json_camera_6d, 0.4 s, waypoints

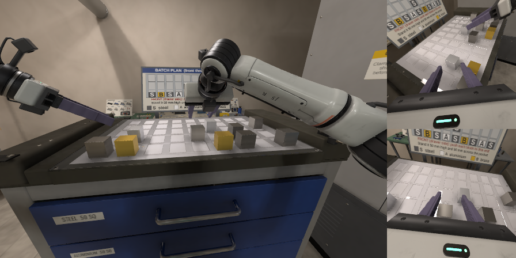R 26 -57 501, -10 28 95, 99 -4 12, 65. L -274 -32 410, 60 36 72, 69 24 -69, 60. Base. Head 2 19. Camera 448, 0 -95 -32
{"right": {"position": [0.026, -0.057, 0.501], "rotation": [-0.073, -0.959, 0.274, 0.992, -0.042, 0.118], "gripper": 0.065}, "left": {"position": [-0.274, -0.032, 0.410], "rotation": [0.414, -0.904, 0.105, 0.688, 0.235, -0.686], "gripper": 0.060}, "base": [0.000, 0.000, 0.000], "head": [0.028, 0.331]}

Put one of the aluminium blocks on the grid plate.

{"right": {"position": [0.075, -0.061, 0.554], "rotation": [-0.061, -0.965, 0.253, 0.993, -0.033, 0.114], "gripper": 0.059}, "left": {"position": [-0.273, -0.032, 0.411], "rotation": [0.415, -0.904, 0.106, 0.688, 0.235, -0.687], "gripper": 0.060}, "base": [0.000, 0.000, 0.000], "head": [0.026, 0.332]}
